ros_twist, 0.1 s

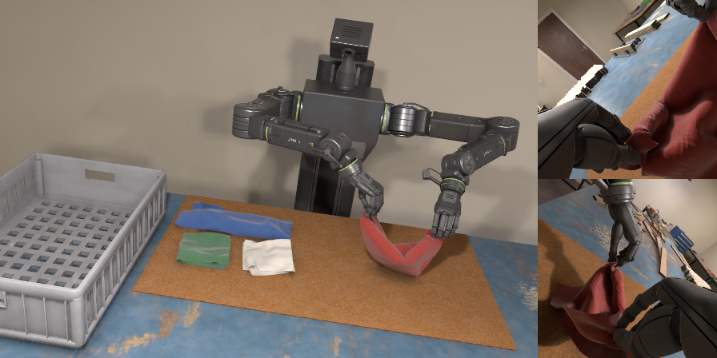R 554 93 159, 4 12 -99, 30 95 12, 0, tips 15 38 102, 17 51 104, 2 38 105, -11 40 102, -24 41 91. L 544 277 120, 18 -5 -98, -95 25 -18, 0, tips 13 -39 105, 17 -54 105, 4 -51 105, -11 -46 102, -24 -48 92. Base. Camera 1856 -92 807, -91 -6 -41, -11 99 10

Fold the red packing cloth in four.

right_twist: {linear: {x: 0.001, y: 0.000, z: 0.013}, angular: {x: 0.06, y: -0.04, z: -0.04}}
right_gripper: {position: 0.000}
right_thumb: {thumb_x: 0.000, thumb_y: 0.000, thumb_z: 0.000}
right_index: {index_x: 0.000, index_y: 0.000, index_z: 0.000}
right_middle: {middle_x: 0.000, middle_y: 0.000, middle_z: 0.000}
right_ring: {ring_x: 0.000, ring_y: 0.000, ring_z: 0.000}
right_little: {little_x: 0.000, little_y: 0.000, little_z: 0.000}
left_twist: {linear: {x: 0.000, y: 0.000, z: 0.000}, angular: {x: 0.00, y: 0.00, z: 0.00}}
left_gripper: {position: 0.000}
left_thumb: {thumb_x: 0.000, thumb_y: 0.000, thumb_z: 0.000}
left_index: {index_x: 0.000, index_y: 0.000, index_z: 0.000}
left_middle: {middle_x: 0.000, middle_y: 0.000, middle_z: 0.000}
left_ring: {ring_x: 0.000, ring_y: 0.000, ring_z: 0.000}
left_little: {little_x: 0.000, little_y: 0.000, little_z: 0.000}
cmd_vel: {linear: {x: 0.000, y: 0.000}, angular: {z: 0.00}}
